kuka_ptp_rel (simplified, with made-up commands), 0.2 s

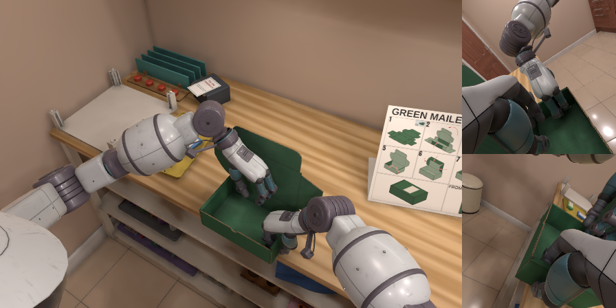R joints 95 49 -83 103 95 -55 -39, 658 -103 830, -1 -4 -100, 8 100 -4, 6, tips 22 49 151, 30 74 155, 5 76 154. L joints 79 31 -46 97 85 -79 -39, 709 14 932, 0 -11 -99, -4 99 -11, 25, tips 22 -35 153, 30 -81 154, 6 -80 154. Torso joints 438. Base. Camera 156 -316 1770, 56 40 -72, 55 -84 -4

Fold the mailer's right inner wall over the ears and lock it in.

R: PTP_REL {A1 0.18, A2 0.06, A3 0.10, A4 0.07, A5 0.08, A6 -0.11, A7 0.02}
R: GRIP(0.1)
L: PTP_REL {A1 0.75, A2 -3.68, A3 -1.18, A4 -2.69, A5 -1.32, A6 1.43, A7 -0.31}
L: GRIP(20.9)
L: SET_thumb({thumb_x 0.1, thumb_y -3.1, thumb_z -1.0})
L: SET_index({index_x 0.0, index_y 1.6, index_z -0.5})
SET_torso({t1 -1.6})
